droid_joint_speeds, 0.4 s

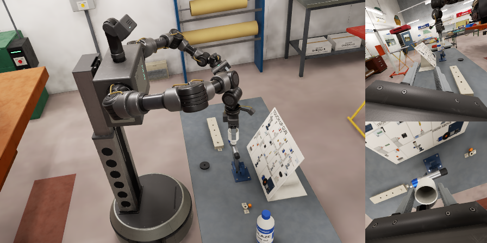R joints 109 26 -113 92 -75 16 158, 564 -223 967, 0 0 -100, -4 -100 0, 58. L joints 69 61 -108 81 32 54 -125, 570 308 968, 27 -96 1, -85 -24 -47, 41. Torso joints 715. Base. Camera 482 -1408 1967, -10 79 -61, 99 3 -12

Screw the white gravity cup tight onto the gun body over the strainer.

[0.10, -0.04, -0.19, 0.03, 0.17, 0.07, -1.44, 0.48, 0.00, 0.00, 0.00, 0.00, 0.00, 0.00, 0.00, 0.63, 0.002, 0.000, 0.000, 0.000]
